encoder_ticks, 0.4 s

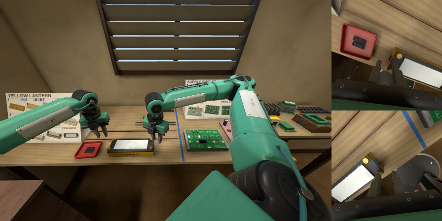R joints 106 58 -103 128 97 -85 133, 448 -246 119, 0 0 -100, -90 -43 0, 25. L joints 93 9 -89 74 -88 91 -138, 646 -37 120, 1 -1 -100, -40 -92 0, 25. Torso joints 508. Base. Camera 126 -55 547, 66 -50 -56, -61 -80 0
3256,2711,876,3505,3147,1076,3564,25,3103,2152,1035,2894,1046,3088,478,25,508,0,0,2048

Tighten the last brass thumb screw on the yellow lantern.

3303,2817,898,3540,3196,1011,3192,25,3132,2232,1046,2937,1068,3118,751,25,508,0,0,2048
